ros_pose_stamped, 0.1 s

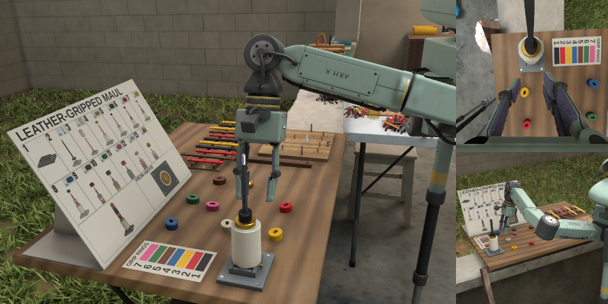R 687 294 130, 10 25 -96, 93 -38 0, 42. Base. Camera 735 983 492, 0 -92 -38, -100 1 -4
pose: {position: {x: 0.6867, y: 0.2942, z: 0.1304}, orientation: {x: -0.822, y: -0.553, z: -0.114, w: 0.077}}
gripper: {position: 0.0424}
base: {forward: 0.0000, left: 0.0000, turn_left: 0.000}

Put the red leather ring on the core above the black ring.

pose: {position: {x: 0.6653, y: 0.2519, z: 0.1124}, orientation: {x: -0.867, y: -0.489, z: -0.087, w: 0.051}}
